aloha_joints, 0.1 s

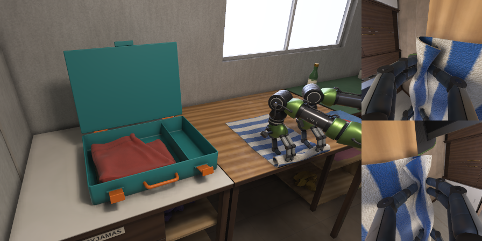R joints -33 44 52 -2 -94 -130, 534 150 27, -58 19 -79, -75 23 61, 16, tips 0 -17 145, 12 17 146, -12 17 147. L joints 6 34 69 1 -101 156, 584 311 27, -59 18 -79, 75 -24 -61, 17, tips 0 17 145, 12 -17 147, -12 -17 147. Torso joints 555. Base. Camera 252 1156 620, 68 -58 -46, -65 -76 -1
[0.113, 0.594, 1.208, 0.019, -1.767, 2.728, 0.13, 0.000, 0.017, 0.145, 0.012, -0.017, 0.147, -0.012, -0.017, 0.147, -0.579, 0.763, 0.909, -0.029, -1.642, -2.261, 0.13, 0.000, -0.017, 0.145, 0.012, 0.017, 0.146, -0.012, 0.017, 0.147, 0.555, 0.000, 0.000, 0.000]

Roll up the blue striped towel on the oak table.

[0.098, 0.659, 1.072, -0.027, -1.794, 2.735, 0.04, 0.000, 0.011, 0.143, 0.012, -0.010, 0.145, -0.012, -0.010, 0.145, -0.553, 0.826, 0.769, 0.052, -1.632, -2.282, 0.14, 0.000, -0.018, 0.146, 0.012, 0.017, 0.147, -0.012, 0.017, 0.147, 0.554, 0.000, 0.000, 0.000]
